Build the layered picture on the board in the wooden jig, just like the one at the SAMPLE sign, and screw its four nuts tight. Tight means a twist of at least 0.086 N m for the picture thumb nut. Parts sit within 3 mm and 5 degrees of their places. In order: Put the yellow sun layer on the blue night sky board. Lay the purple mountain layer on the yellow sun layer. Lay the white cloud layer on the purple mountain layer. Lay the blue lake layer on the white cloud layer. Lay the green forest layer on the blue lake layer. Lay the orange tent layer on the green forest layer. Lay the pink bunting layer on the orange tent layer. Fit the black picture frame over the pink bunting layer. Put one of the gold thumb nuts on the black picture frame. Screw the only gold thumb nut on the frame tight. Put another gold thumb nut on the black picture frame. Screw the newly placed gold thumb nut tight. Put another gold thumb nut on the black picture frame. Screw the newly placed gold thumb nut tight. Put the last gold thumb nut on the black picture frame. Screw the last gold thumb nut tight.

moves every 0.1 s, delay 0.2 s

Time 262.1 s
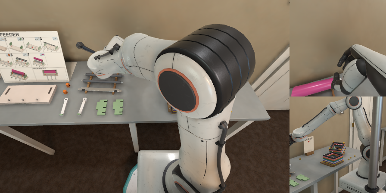C555 R462625414470574560558465573013t524542655i525591657m509562605r486557594l470556584e520534283 E500554

R544524512500503496500
R545524513497502494500
R545524514494501493500
R545523515490501492500
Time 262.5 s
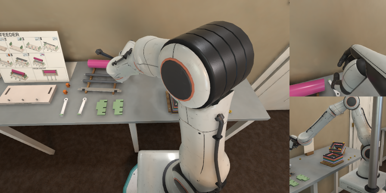C555 R481636420478578558557462573013t524542655i525591657m509562605r486557594l470556584e521535288 E500554

R544521515486501492500
R540518514484501492500
R534515513484501493500
R530513512484501493500
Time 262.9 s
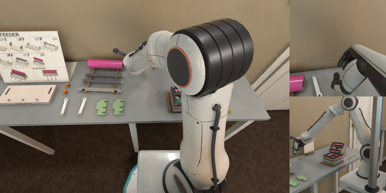C555 R498646425487589543554471579013t524542655i525591657m509562605r486557594l470556584e525537294 E500554

R528512511484502494500
R528512511484502495500
R527517511483502495500
R527524511483503495500
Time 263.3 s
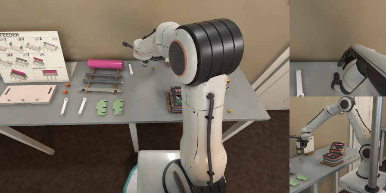C555 R513654430496599516555489583013t524542655i525591657m509562605r486557594l470556584e526541303 E500554

R520525507488502496500
R511521503494501498500
R503513500
hold
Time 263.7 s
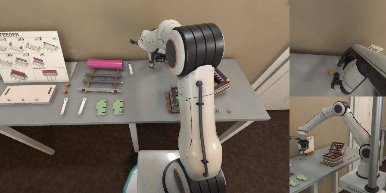C555 R520664432500600499557501582013t524542655i525591657m509562605r486557594l470556584e526549314 E500554

hold
R500500499
R498506501
R495511503
